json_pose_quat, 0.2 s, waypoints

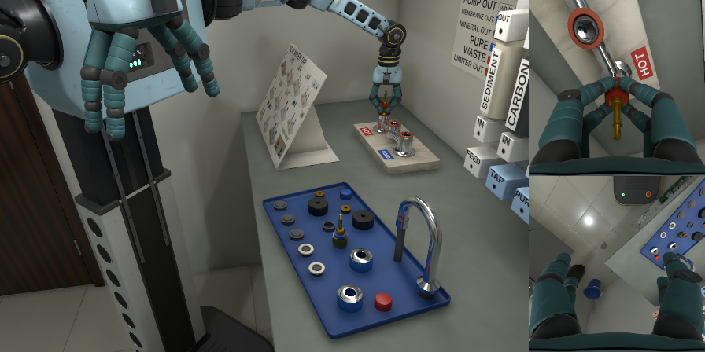R 366 -187 445, 0 0 -100, 0 100 0, 112, tips 19 -66 131, 19 66 131, -19 66 131, -19 -66 131. L 264 711 107, 0 0 -100, -94 -34 0, 4, tips 19 10 130, 19 -10 131, -19 -10 130, -19 10 131. Base. Camera 717 -435 586, -56 66 -51, 79 61 -7
{"right": {"position": [0.366, -0.187, 0.445], "rotation": [0.001, 0.000, -1.000, 0.000], "gripper": 0.112, "thumb": [0.019, -0.066, 0.131], "index": [0.019, 0.066, 0.131], "middle": [-0.019, 0.066, 0.131], "ring": [-0.019, -0.066, 0.131]}, "left": {"position": [0.264, 0.711, 0.107], "rotation": [0.001, 0.818, -0.575, -0.002], "gripper": 0.004, "thumb": [0.019, 0.010, 0.130], "index": [0.019, -0.010, 0.131], "middle": [-0.019, -0.010, 0.130], "ring": [-0.019, 0.010, 0.131]}, "base": [0.000, 0.000, 0.000]}

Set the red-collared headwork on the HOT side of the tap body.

{"left": {"rotation": [0.002, 0.808, -0.589, -0.002], "gripper": 0.002, "thumb": [0.018, 0.010, 0.130], "index": [0.020, -0.009, 0.131], "middle": [-0.018, -0.009, 0.130], "ring": [-0.018, 0.008, 0.130]}}
